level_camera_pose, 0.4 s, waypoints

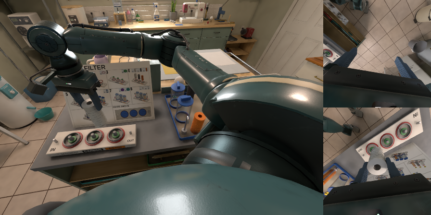R -245 294 296, 1 100 0, -98 1 17, 49. L -509 195 -164, 0 100 0, -71 0 -71, 110. Base. Head -45 46. Camera 1402, 0 72 70, 100 0 0
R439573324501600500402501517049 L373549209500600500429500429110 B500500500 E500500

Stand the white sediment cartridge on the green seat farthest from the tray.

R404582320499600500402499517042
